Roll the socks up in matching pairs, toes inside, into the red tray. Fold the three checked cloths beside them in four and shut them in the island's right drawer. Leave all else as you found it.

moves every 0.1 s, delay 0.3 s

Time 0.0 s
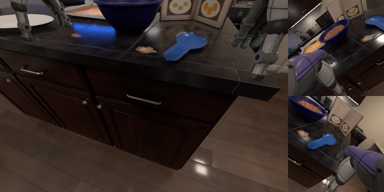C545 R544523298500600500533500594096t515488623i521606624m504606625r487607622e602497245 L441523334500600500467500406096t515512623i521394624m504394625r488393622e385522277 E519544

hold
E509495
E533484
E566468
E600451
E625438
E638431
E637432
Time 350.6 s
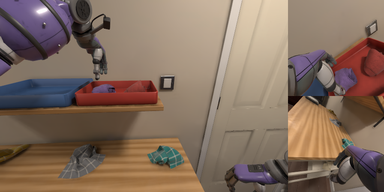C520 R589621321500600500416500554029t515525624i521569625m504569625r488570621e624543246 L458519369499600506505506400077t515500624i521407626m503407626r488406622e426513288 E497520

L504501466
L503501458
L503501458
L505501458e477503487
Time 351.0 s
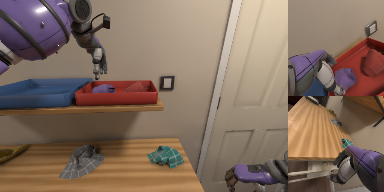C520 R589621321500600499416500554029t515525624i521569625m504569625r488570621e624543245 L458520364499600505505505400077t515500624i521407626m503407626r488406622e421514286 E497520

L505502459e480500487
L505501458e482496486
L504500457e482492483
L504501457e483490482
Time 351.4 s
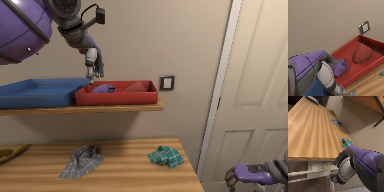C520 R589621321500600499416500554029t515525624i521569625m504569625r488570621e624543245 L460520347499600506505506400077t515500624i521407626m503407626r488406622e411516281 E497520

L504501460e485488481
L503500474e491490487
L501501490
hold
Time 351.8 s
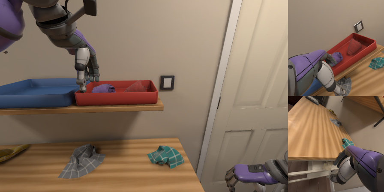C520 R589621321500600499416500554029t515525624i521569625m504569625r488570621e624543245 L462521330499600506505506400077t515500624i521407626m503407626r488406622e404512274 E497520

hold
E500503
E498520
E495549
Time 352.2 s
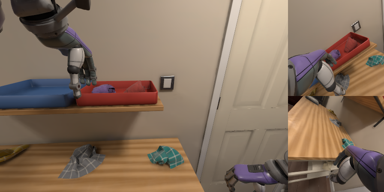C520 R589621321500600499416500554029t515525624i521569625m504569625r488570621e624543245 L462521325499600505505505400077t515500624i521407626m503407626r488406622e403511272 E497520

E492579
E491597
E491594
E493569
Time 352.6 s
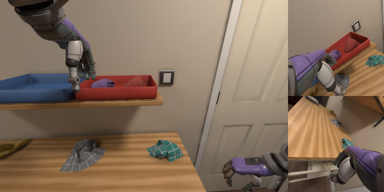C526 R588619322500600499415500553029t515525624i521569625m504569625r488570621e624541247 L461518325499600505506505400077t515500624i521407626m503407626r488406622e403509272 E496526

hold
hold
hold
hold
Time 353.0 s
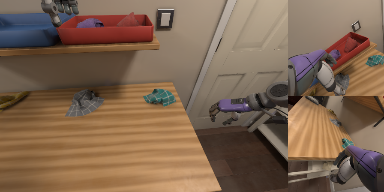C547 R584611328500600499413500550029t515525624i521569625m504569625r488570621e623533254 L458511327499600505510505401077t515500624i521407626m503407626r488406622e401501271 E494547

hold
hold
L501519499t500498500m501501500r500501500
L502538498t500493500i500506500m501506500r500507500
L502548497499500500500t500487500i500511500m500512500r500512500
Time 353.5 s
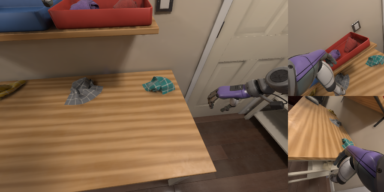C549 R584610329500600499413500549029t515525624i521569625m504569625r488570621e623532255 L457510327499600505510505401077t515500624i521407626m503407626r488406622e401500271 E494549

L502548497t500488500i500511500m500512500r500512500
L502548497t500489500i500511500m500512500r500512500e491521498
L503547497t500490500i500512500m500513500r500512500e491519497
L503547497499500499500t500491500i500511500m500507500r500510500e492519498
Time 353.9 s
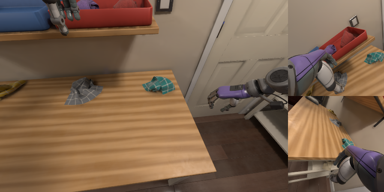C549 R584610329500600499413500549029t515525624i521569625m504569625r488570621e623532255 L458528326499600505510505401055t515488624i521417626m504418626r488417622e397509271 E494549

L503548498t500493500i500506500m500506500r500505500
L506550500499499500500t500497500i500503500r500503500
L511549502499498500500t500501500i500502500m500501500
L514551503499497500500t501496499i500504499m500502499r500501500
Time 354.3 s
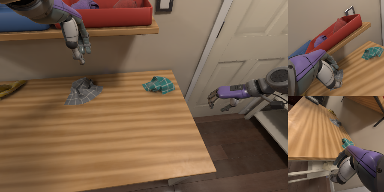C549 R584610329500600499413500549029t515525624i521569625m504569625r488570621e623532255 L460547324500600504510504401032t515477624i521430626m504429626r488430622e394517270 E494549

L514551503500497500500t500498500i500501500m500501500e509522512
L513551503500497500500i500499500e509522511
L513551503500497500500e513524512
L513551502499497500500e512527511
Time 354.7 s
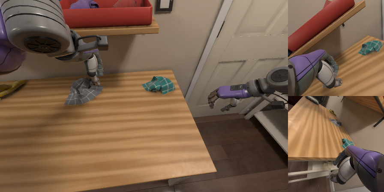C549 R584610329500600499413500549029t515525624i521569625m504569625r488570621e623532255 L464569325499600503514503401026t515474624i521433625m504432625r488431622e396527274 E494549

L513549504499497500500e515526511
L511541512500496500500e514523510
L509533520501496500500e515517510
L507529524501496500500
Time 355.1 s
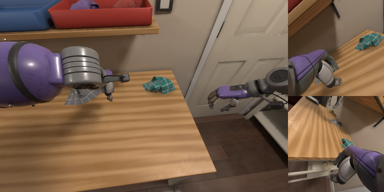C549 R584610329500600499413500549029t515525624i521569625m504569625r488570621e623532255 L470590327499600501518501402028t515475624i521432625m504432626r488431622e402538279 E494549

L507527525500496500500
L507527525500496500500
L507525523501497499500
L504516514501498499500
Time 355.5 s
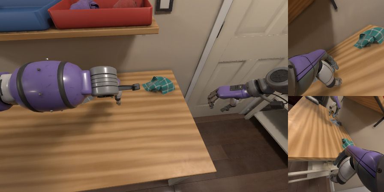C549 R584610329500600499413500549029t515525624i521569625m504569625r488570621e623532255 L473603336499600501524501403028t515475624i521432625m504432626r488431622e409545284 E494549

hold
L500500501
hold
hold
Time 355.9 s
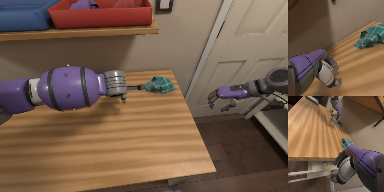C549 R584610329500600499413500549029t515525624i521569625m504569625r488570621e623532255 L475610342500600502527502404028t515475624i521432625m504432626r488431622e414549286 E494549

hold
B500499500
B500498500
B500496500
B500495500
B500495500
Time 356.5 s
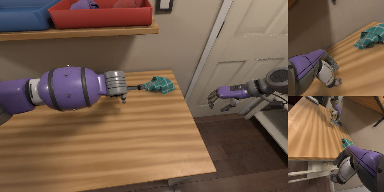C549 R584610329500600499413500549029t515525624i521569625m504569625r488570621e623532255 L475610342500600502527502404028t515475624i521432625m504432626r488431622e414549286 E494549

B501494500
B501493500
B501492500
B500491500
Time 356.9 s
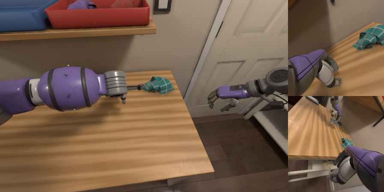C549 R584610329500600499413500549029t515525624i521569625m504569625r488570621e623532255 L475610342500600502527502404028t515475624i521432625m504432626r488431622e414549286 E494549

B500491500
B501490500
B501490500
B501489500
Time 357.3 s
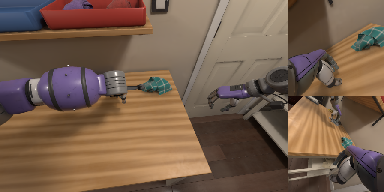C549 R584610329500600499413500549029t515525624i521569625m504569625r488570621e623532255 L475610342500600502527502404028t515475624i521432625m504432626r488431622e414549286 E494549

B501489500
B501489500
B500489500
B500489500
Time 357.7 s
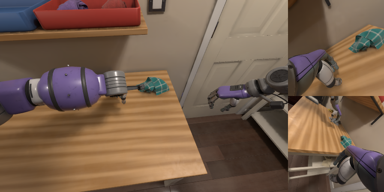C549 R584610329500600499413500549029t515525624i521569625m504569625r488570621e623532255 L475610342500600502527502404028t515475624i521432625m504432626r488431622e414549286 E494549

B501489500
B501489500
B501489500
B501490500
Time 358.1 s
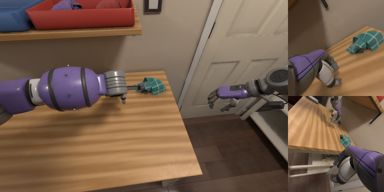C549 R584610329500600499413500549029t515525624i521569625m504569625r488570621e623532255 L475610342500600502527502404028t515475624i521432625m504432626r488431622e414549286 E494549

B500491500
B500491500
B500491500
B501492500
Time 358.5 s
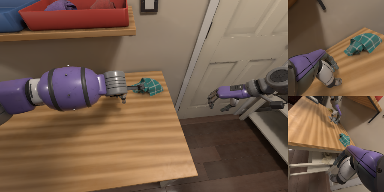C549 R584610329500600499413500549029t515525624i521569625m504569625r488570621e623532255 L475610342500600502527502404028t515475624i521432625m504432626r488431622e414549286 E494549

B501493500
B501494500
B500494500
B500495500
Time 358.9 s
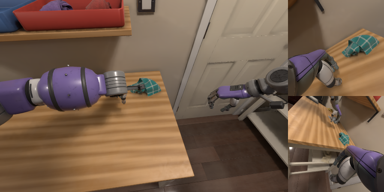C549 R584610329500600499413500549029t515525624i521569625m504569625r488570621e623532255 L475610342500600502527502404028t515475624i521432625m504432626r488431622e414549286 E494549

B500496500
hold
B500499500
hold
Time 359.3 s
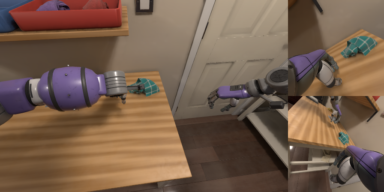C549 R584610329500600499413500549029t515525624i521569625m504569625r488570621e623532255 L475610342500600502527502404028t515475624i521432625m504432626r488431622e414549286 E494549

hold
hold
hold
hold
hold
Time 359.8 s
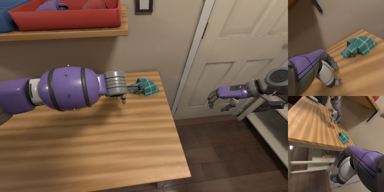C549 R584610329500600499413500549029t515525624i521569625m504569625r488570621e623532255 L475610342500600502527502404028t515475624i521432625m504432626r488431622e414549286 E494549

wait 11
L502502515
L504505531
L505506538
L505506538
L504506537e525499511
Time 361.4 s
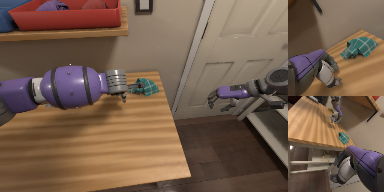C549 R584610329500600499413500549029t515525624i521569625m504569625r488570621e623532255 L476611349500600502527502404028t515475624i521432625m504432626r488431622e417549287 E494549

L504507538
L503509537
L502513534
L501515532
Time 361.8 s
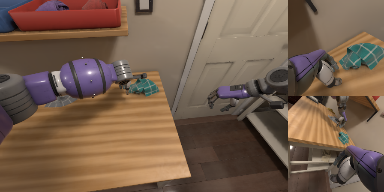C549 R584610329500600500413500549029t515525624i521569625m504569625r488570621e623532255 L478614365500600501527501404028t515475624i521432625m504432626r488431622e428550292 E494549

L501514530
L501509519
L501503508
hold
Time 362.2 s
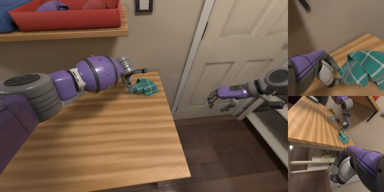C549 R584610329500600499413500549029t515525624i521569625m504569625r488570621e623532255 L478619378500600501527501404028t515475624i521432625m504432626r488431622e441553294 E494549

L500500500
L500501500
L500505499
L501509499
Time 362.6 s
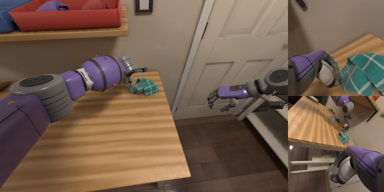C549 R584610329500600499413500549029t515525624i521569625m504569625r488570621e623532255 L479620380500600502527502404028t515475624i521432625m504432626r488431622e443553295 E494549

L501511498
L501511498
L501512499
L501512500
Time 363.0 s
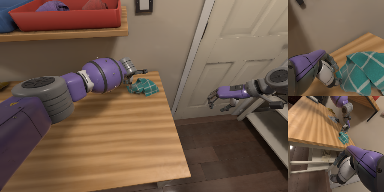C549 R584610329500600499413500549029t515525624i521569625m504569625r488570621e623532255 L479623379500600502527502404028t515475624i521432625m504432626r488431622e444555294 E494549

L500508500
L500503500
Lm500499500
L499503500499500501500
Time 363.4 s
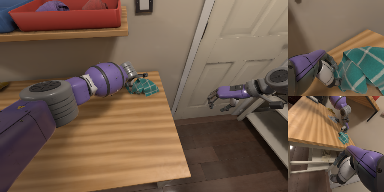C549 R584610329500600499413500549029t515525624i521569625m504569625r488570621e623532255 L479627379500600502527502404028t514475624i521432625m504432626r488431622e446557294 E494549

Lm500499499
Lt501501500
Lt501498500i500503500m500503500r500503500
Lt500496500i500505500r500505500
Li500505500m500504500r500505500
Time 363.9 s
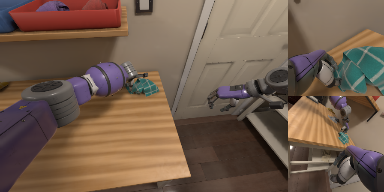C549 R584610329500600499413500549029t515525624i521569625m504569625r488570621e623532255 L479627379499600501527501404028t515474624i521432625m504431625r488431622e447557294 E494549

Lt500495500i500505500m500505500r500505500
Lt500496500i500505500r500505500
Lt501496500i500506500m500505500r500505500
Lt501495500i500506500m500505500r500505500
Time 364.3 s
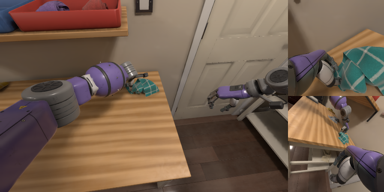C549 R584610329500600499413500549029t515525624i521569625m504569625r488570621e623532255 L479627379499600501527501404021t515472624i521436626m504435625r488436622e447557294 E494549

Lt500495500i500506500m500505500r500505500
Lt500495500i500507499m500505500r500505500
Lt500495500i500507499m500505500r500505500
Lt500495500i500507499m500505500r500505500
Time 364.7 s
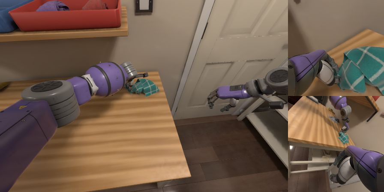C549 R584610329500600499413500549029t515525624i521569625m504569625r488570621e623532255 L479627380499600501527502404010t515467624i521442626m504442625r488443622e447557294 E494549

Lt500494500i499507499m500505500r500506500
Lt500498499i499502499m500505500
Lt501495499i499504499m500501500
Lt502483495i499511496m500503498
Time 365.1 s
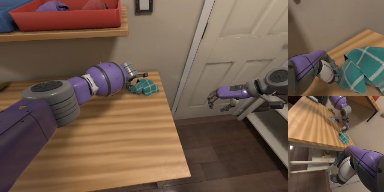C549 R584610329500600499413500549029t515525624i521569625m504569625r488570621e623532255 L479627380499600501527502404002t515465625i522446626m504448625r488449622e447557294 E494549

Lt503473490i498516493m500505496
Lt504467486i498521491m501508496
L499503500m501508496
Lt505469486
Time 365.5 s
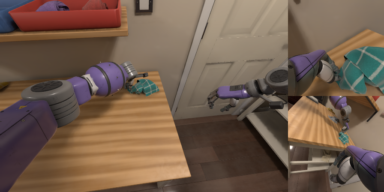C549 R584610329500600499413500549029t515525624i521569625m504569625r488570621e623532255 L479627379499600501527501404000t515463625i521447626m504450625r488453622e447557294 E494549

hold
hold
hold
hold
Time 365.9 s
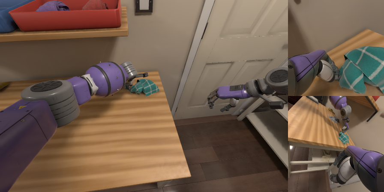C549 R584610329500600499413500549029t515525624i521569625m504569625r488570621e623532255 L479627379499600501527501404000t515462625i520448626m504451625r488453622e447557294 E494549

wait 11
L498498499
L496492498e488493502
L495487498e485490502
L496485497
L495485495
L495487492
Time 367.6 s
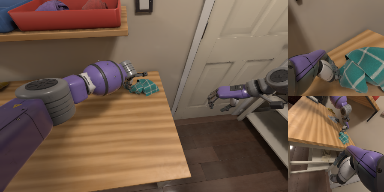C549 R584610329500600499413500549029t515525624i521569625m504569625r488570621e623532255 L478623378499600501527501404000t515462625i520448626m504452625r488453622e443554294 E494549

L495488491
L495488490
L495489490
L495489491500500500500
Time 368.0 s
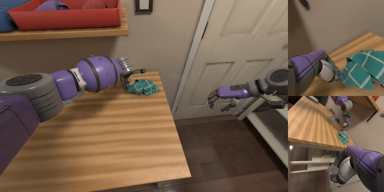C549 R584610329500600499413500549029t515525624i521569625m504569625r488570621e623532255 L476618376499600501527502404000t515462625i520448626m504452625r488453622e436552294 E494549

L497493495
hold
hold
hold
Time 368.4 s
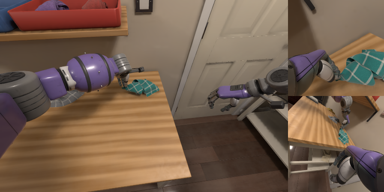C549 R584610329500600499413500549029t515525624i521569625m504569625r488570621e623532255 L474613372499600502527502404000t515462625i520448626m504452625r488453622e431550293 E494549

hold
hold
L501500499
hold
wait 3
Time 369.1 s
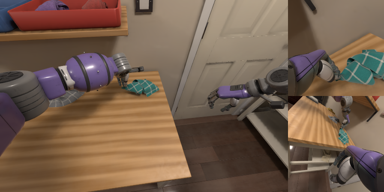C549 R584610329500600499413500549029t515525624i521569625m504569625r488570621e623532255 L474613372499600502527502404000t515462625i520448626m504452625r488453622e431550293 E494549

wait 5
L496494490500501500500
L492487479500502500500
L488483473500503500500e467489489
L488483472500503500500e469488489
L488483473500503500500e471489488
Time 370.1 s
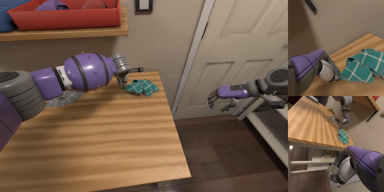C549 R584610329500600499413500549029t515525624i521569625m504569625r488570621e623532255 L473611368499600502526502403000t515462625i520448626m504452625r488453622e425549291 E494549

L489484473499503500500e473491487
L489484474499503500500t503468485e476491487
L489483473499503500500e476490486
L492480475499503500500e479489487
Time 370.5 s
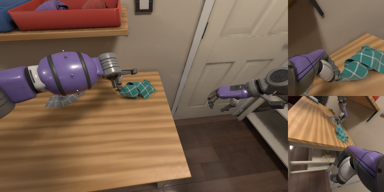C549 R584610329500600499413500549029t515525624i521569625m504569625r488570621e623532255 L468604357499600502522502402000t515462625i520448626m504452624r488453622e413544286 E494549

L495479478499503500500e483489489
L496476479500503500500e485488490
L496477479500503500500e486488490
L496477478499503500500e487488490
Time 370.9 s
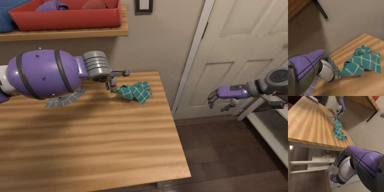C549 R584610329500600499413500549029t515525624i521569625m504569625r488570621e623532255 L465596346499600502517502401000t515462625i520448626m504453624r488453622e405540281 E494549

L496476479499503500500e488487490
L496475479499503500500
L497476480499503500500
L498473484
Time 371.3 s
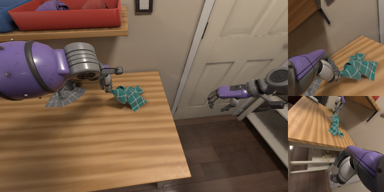C549 R584610329500600499413500549029t515525624i521569625m504569625r488570621e623532255 L463586337500600502513502401000t515462625i520448626m504454624r488453622e399535277 E494549

L500470491
L501468494500500500500
L501468495
L500468494e500483499
